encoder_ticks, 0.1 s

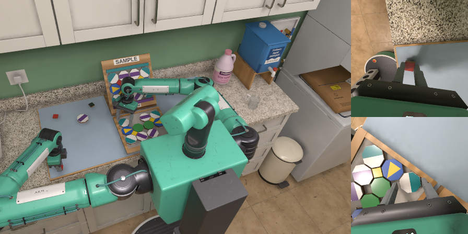R joints 82 8 -89 78 -85 82 113, 580 92 54, -17 17 -97, 70 71 0, 62. L joints 110 88 -124 124 83 -78 113, 411 450 42, 0 0 -100, 97 -24 0, 24. Torso joints 651. Base. Camera -412 373 1207, 59 -35 -73, -41 -91 11
2979,2139,1033,2933,1077,2982,3337,62,3296,3045,643,3459,2988,1161,3331,24,651,0,0,2048

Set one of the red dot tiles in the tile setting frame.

2998,2187,1038,2998,1082,3001,3341,62,3309,3015,672,3480,3019,1131,3346,15,651,0,0,2048
